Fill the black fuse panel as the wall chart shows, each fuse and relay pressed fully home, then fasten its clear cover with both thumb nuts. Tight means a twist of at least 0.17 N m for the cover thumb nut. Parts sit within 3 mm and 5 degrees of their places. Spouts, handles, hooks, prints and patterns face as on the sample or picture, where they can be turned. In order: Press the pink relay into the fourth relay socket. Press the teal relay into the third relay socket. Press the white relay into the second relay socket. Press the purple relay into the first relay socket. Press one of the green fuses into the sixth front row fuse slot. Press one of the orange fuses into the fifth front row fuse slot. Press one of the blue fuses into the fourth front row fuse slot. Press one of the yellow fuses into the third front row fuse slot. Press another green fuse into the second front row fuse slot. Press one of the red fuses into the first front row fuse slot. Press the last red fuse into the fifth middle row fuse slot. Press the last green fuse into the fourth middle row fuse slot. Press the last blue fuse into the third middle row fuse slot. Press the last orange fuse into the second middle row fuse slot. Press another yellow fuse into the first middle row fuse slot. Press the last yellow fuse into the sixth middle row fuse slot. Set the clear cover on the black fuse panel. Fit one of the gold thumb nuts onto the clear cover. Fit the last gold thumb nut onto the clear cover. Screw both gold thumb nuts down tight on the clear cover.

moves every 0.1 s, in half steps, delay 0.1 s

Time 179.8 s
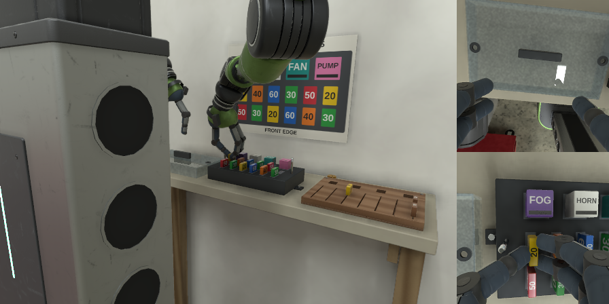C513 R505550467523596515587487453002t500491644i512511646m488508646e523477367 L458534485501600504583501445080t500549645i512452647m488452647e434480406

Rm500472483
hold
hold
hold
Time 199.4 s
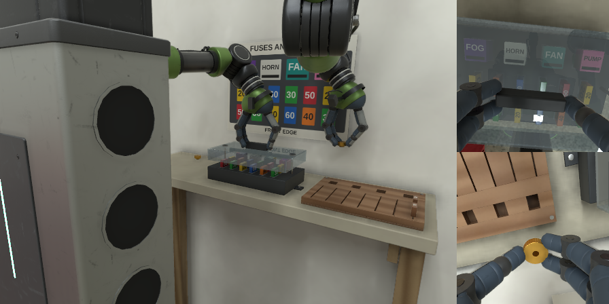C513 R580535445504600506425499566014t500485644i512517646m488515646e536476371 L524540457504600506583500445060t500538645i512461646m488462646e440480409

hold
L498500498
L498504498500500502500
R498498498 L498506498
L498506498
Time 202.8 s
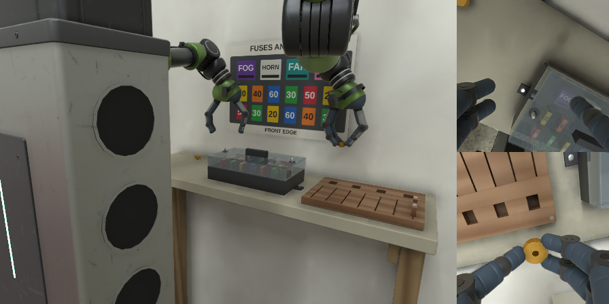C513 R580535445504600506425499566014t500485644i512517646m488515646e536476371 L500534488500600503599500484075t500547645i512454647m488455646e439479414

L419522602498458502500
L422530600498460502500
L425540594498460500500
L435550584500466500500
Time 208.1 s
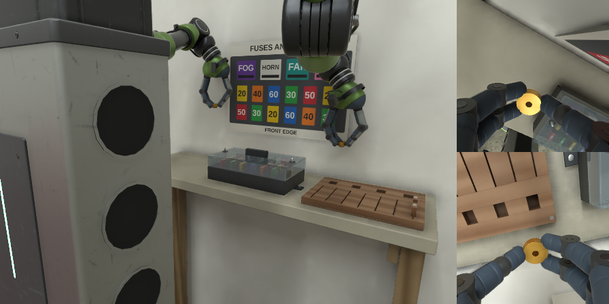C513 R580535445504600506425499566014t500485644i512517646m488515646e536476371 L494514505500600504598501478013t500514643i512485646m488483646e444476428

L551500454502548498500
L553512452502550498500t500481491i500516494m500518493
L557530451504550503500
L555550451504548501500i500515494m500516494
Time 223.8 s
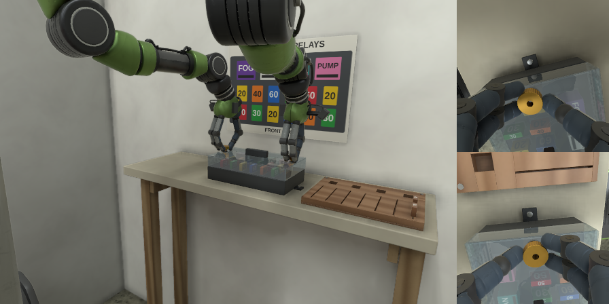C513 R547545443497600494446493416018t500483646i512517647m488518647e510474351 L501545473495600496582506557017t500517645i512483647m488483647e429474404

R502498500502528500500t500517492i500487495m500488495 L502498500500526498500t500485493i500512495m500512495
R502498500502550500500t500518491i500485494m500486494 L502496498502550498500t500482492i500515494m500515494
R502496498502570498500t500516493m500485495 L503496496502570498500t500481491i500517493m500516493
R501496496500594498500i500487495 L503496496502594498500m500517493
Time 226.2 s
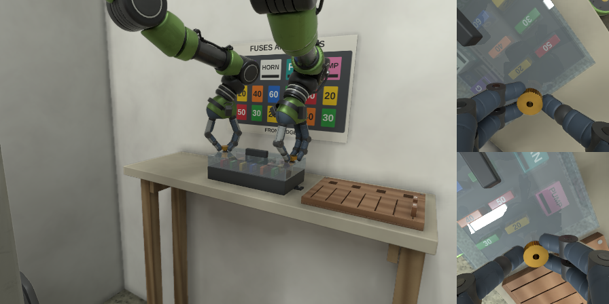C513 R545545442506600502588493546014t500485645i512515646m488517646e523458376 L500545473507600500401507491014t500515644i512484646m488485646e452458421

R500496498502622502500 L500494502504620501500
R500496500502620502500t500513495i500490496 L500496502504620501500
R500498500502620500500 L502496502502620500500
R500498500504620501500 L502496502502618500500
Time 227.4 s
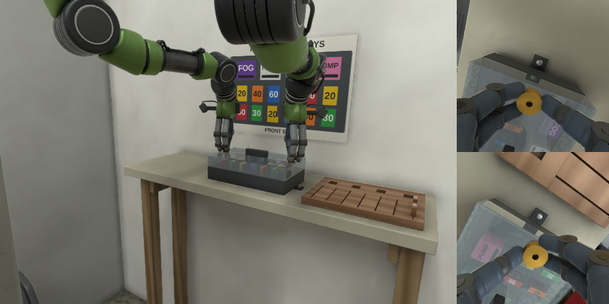C513 R546545443500600493502493400014t500484645i512514646m488516646e512474351 L501545473497600494536506593014t500515644i512484646m488484646e432474404

R500498498500536500500 L500498498498534500500
R498498498 L500498498498518500500
hold
hold
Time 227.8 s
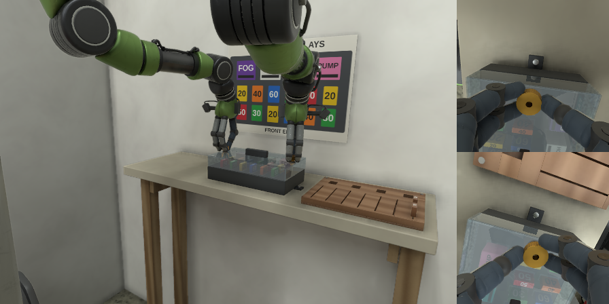C513 R547545443498600493481493402014t500484645i512514646m488517646e511474351 L501545473496600495554507584014t500515644i512484646m488484646e431474404

hold
Rt500510496i500494498m500492497 L500496498t500487495i500513495m500513495
R498496498t500503499i500498499m500497499 Lt500496499i500505499m500504499
Rt500499500i500501500m500501500 L498494498t500501500i500499500m500499500
Rt500498500i500502500m500502500 L498494498500496500500t500502500i500498500m500498500
R498494500500488500500t500497500i500503500m500503500 L498494498500486500500t500503499i500498499m500498499
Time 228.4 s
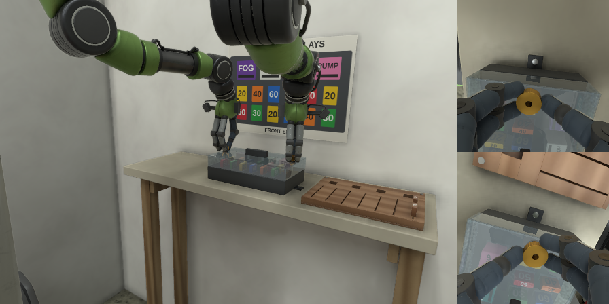C513 R547545443498600493481493402016t500483645i512515646m488517646e511474350 L501545474496600495555506583016t500515644i512482647m488482646e431474404

R498490500502472498500t500496500i500504500m500504500 L498492498500472498500t500503499i500498499m500498499
R496486501502448498500t500495500i500506500m500505500 L498488500500450498500t500503500
R496484499502428500500m500503500 L496486499500428498500m500499500
R496484499502404500500 L496486499500402500500
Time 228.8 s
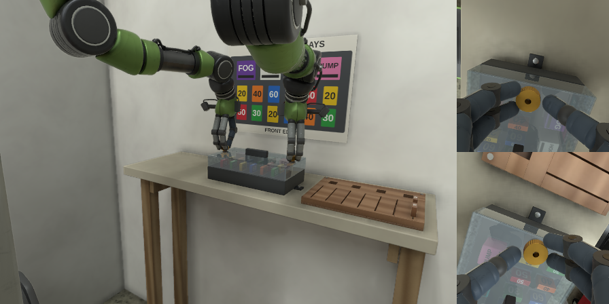C513 R546544443500600494495494400025t500479645i512520646m488522646e511474350 L501544474498600495542506590022t500519643i512479646m488479646e431474403

R496486499502384500500 L494488499502384500500t500502501i500499501
R494492499502370500500 L496490499502370500500t500503501m500499500
R496496497502362502500 L494496497502362500500t500503501i500498500
R497496495502360502500 L494496497500360500500t500503501i500499500m500499501
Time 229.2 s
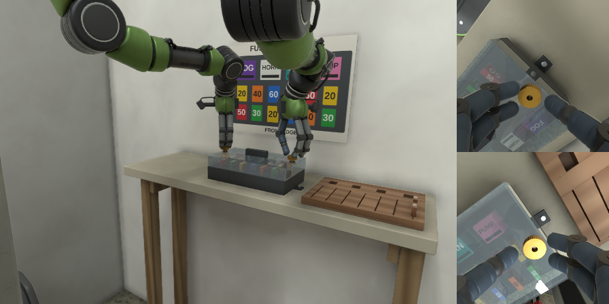C513 R546542443504600495555494417029t500476645i512523646m488523646e515472354 L500542474502600495481506598025t500521644i512478646m488479646e436472405

R497496493500360502500 L495498495500360502500m500499501
R497496493500362500500 L495498495498360502500
R497498493500362500500 L495498493498360502500
R497498491500360500500 L495496493500360500500
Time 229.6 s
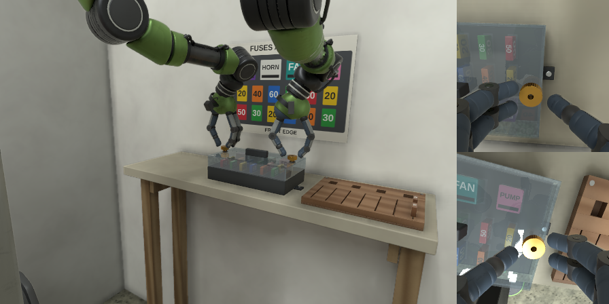C513 R546542442506600499599494484029t500476645i512523646m488523646e521466364 L500542473506600497415506552029t500524645i512477646m488477647e446465413

R497496491498360500500 L495496493500360500500
R499496494498360500500 L497496493500360500500
R501496494498360500500 L499496494498360500500
R501498494498360500500 L501496494498360500500
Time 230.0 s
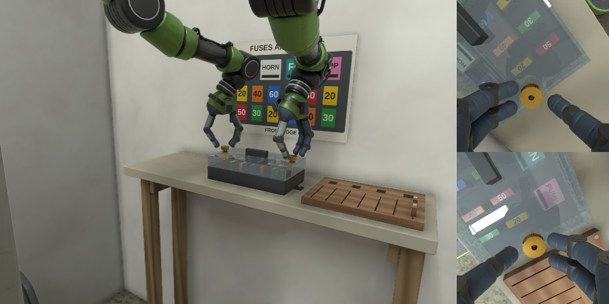C513 R546542442505600504578493562029t500476645i512523646m488523646e523459374 L500542472506600503404507472029t500524645i512477646m488477647e451458421

R501498494498360500500 L499498494498360500500
R503496496498360500500 L501496496498360500500
R503496496498360500500 L501498494498360500500
R503496496498360500500 L503496496498360500500
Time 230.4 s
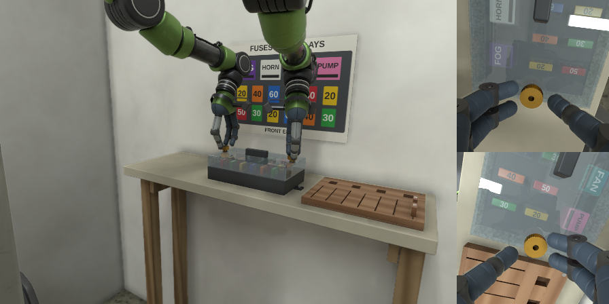C513 R546542441500600506507494600029t500476645i512523646m488523646e519458378 L501542472503600506456507410029t500524645i512477646m488477647e449457425

R503498496498360498500 L503498494498360498500
R504498499500360498500 L502496498498360498500
R502498500500360498500 L502498498498362498500
R502498502500362498500 L502498500498362498500
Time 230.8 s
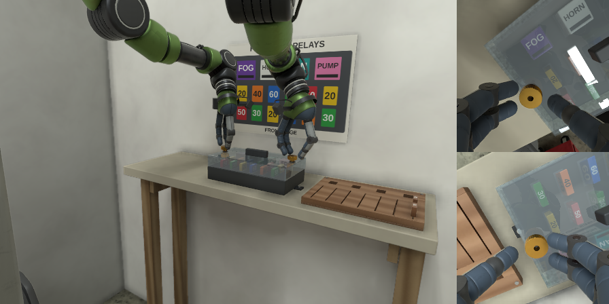C513 R547542442496600504431494572029t500476645i512523646m488523646e513464371 L501542472498600506537506407029t500524645i512477646m488477647e441464421

R502498502500362498500 L504498501498362498500
R500498502500358498500 L504498501500358498500
R500498502500358498500 L502498502500358498500
R498500502500370498500 L500502502500370498500
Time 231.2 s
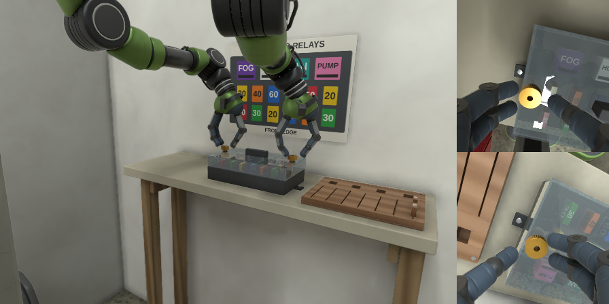C513 R547542442494600500400494498029t500476645i512523646m488523646e510471360 L502542473495600502593506464029t500524645i512477646m488477647e433471413

R500504502502386500500 L500504502500386500500
R498510500502406500500 L498510500502406500500
R498514500502424500500 L498512500502424500500
R498512498500446500500 L498512500500446500500
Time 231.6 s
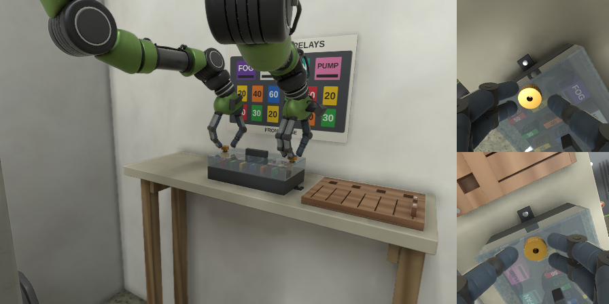C513 R547542443495600496421494438029t500476645i512523646m488523646e509474352 L502543473494600498596506528029t500524645i512477646m488477647e430474406

R498508498500464500500 L498510498500464500500
hold
R498502498
hold
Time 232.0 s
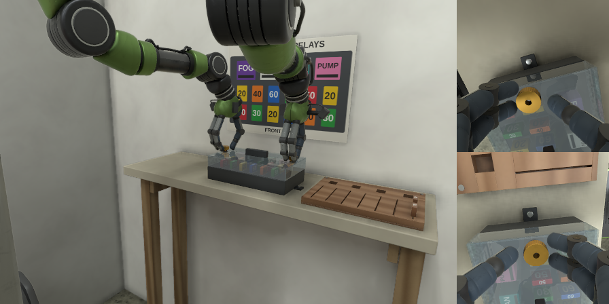C513 R547545443497600495445494416029t500476645i512523646m488523646e509474351 L502545473495600496582506557029t500524645i512477646m488477647e429474404

hold
hold
R498500498t500504500i500496500m500495500 L498500498t500496500i500505500m500506500
R498502498
Rt500504500i500496500 L496500497t500496500i500505500m500506500
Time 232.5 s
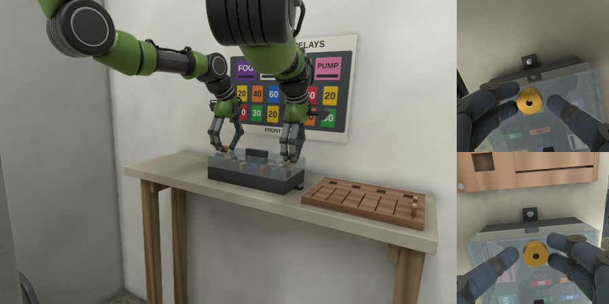C513 R547545443497600495446494416026t500478645i512521646m488521646e510474351 L501545473495600497582506557025t500522645i512479646m488480647e429474404

Rt500504500i500496500m500495500 Lt500496500i500505500m500505499
Rt500504500i500496500m500500501 Lt500496500m500501499
Rt500502500i500499500m500498500 L500500500t500498499i500502499m500503499
R500500498500512500500t500509496i500493497m500491496 L502500500500512500500t500491496i500507497m500509497
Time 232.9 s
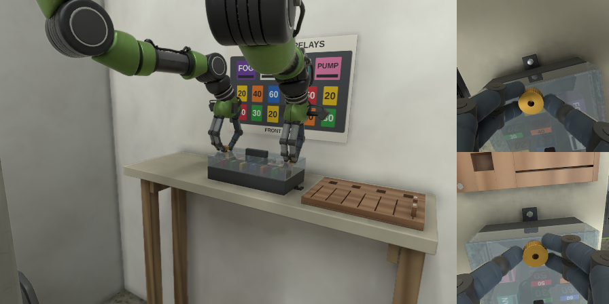C513 R547545443497600495446494416018t500482645i512517646m488519647e510474351 L501545473495600497582506557018t500518645i512483647m488483647e429474404

R500500498500528500500t500512494i500491496m500488495 L502500500500528500500t500484492i500513494m500516494
R502498498500550500500t500508497i500494498m500492497 L502498498500550498500t500482492i500515494m500517493
R502496498502570498500t500510496i500494498m500491497 L502496498502570498500t500482492i500516494m500517493
R502496498502594498500t500513495i500491497m500488496 L503496496502594498500t500481491i500517493m500518492
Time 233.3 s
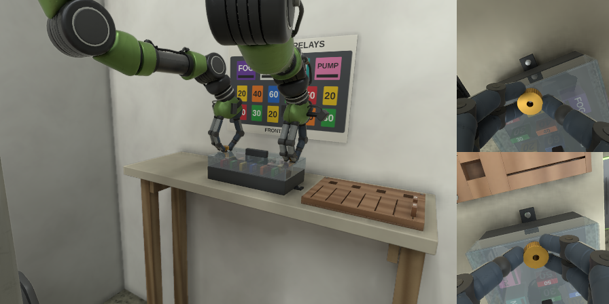C513 R547545443495600495431493428015t500484644i512515645m488517646e509474351 L501545473495600497591506541014t500515643i512484646m488485646e429474405

R503496496500610498500t500514494i500490496m500486495 L503496496502612498500
R503496496500618498500t500515494i500489497m500485495 L501496496500620498500m500517493
R501496494500620498500t500515493i500488496m500484494 L501496496500620498500
R501496494500620500500t500515494 L499496496500620500500
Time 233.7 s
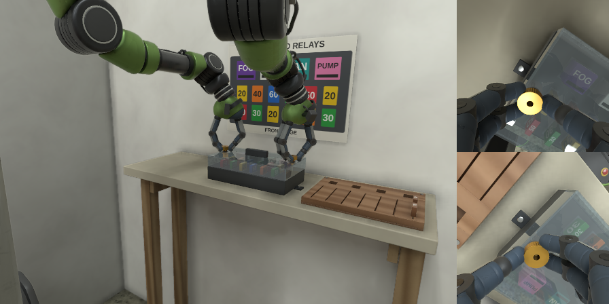C513 R547545442494600499402494483014t500485644i512515646m488517646e509472357 L501545472494600502598506479013t500515643i512485646m488485646e431472410

R501496494500620500500t500516493i500487495m500482493 L499494496500620500500
R501496494500620500500t500518492i500486494m500481492 L499494496498620500500
R499496496498620500500i500485494 L497496495498620500500
R499496496498620500500 L497496495500620502500
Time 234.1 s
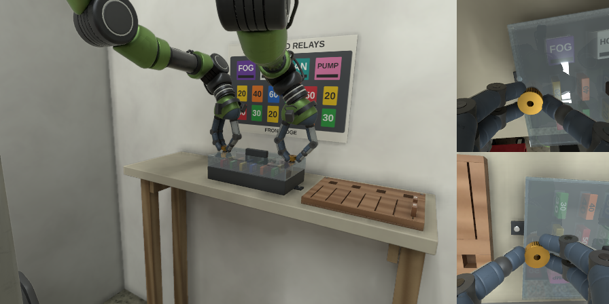C513 R547545442495600504414494551013t500486644i512515646m488517646e511467366 L501545472497600505561506421013t500516643i512485646m488486646e437467418

R499496496500620500500t500517492i500486494 L497496495500620502500
R499496496500620500500m500482493 L496496497500620502500
R499496496500620502500 L496496497500620502500
R498496498500620502500 L496496497500620502500
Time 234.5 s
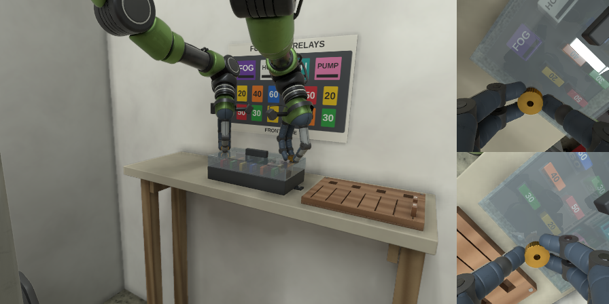C513 R546545441498600506460494591013t500486644i512515646m488517646e516460376 L501546472501600507503507400013t500515643i512485646m488486646e445460425

R498496498500620502500t500516493 L496496499500620502500
R498496498502620502500 L496496499500620502500
R498496498502622502500 L496496499502620502500
R498496498502622502500 L496496499502620502500
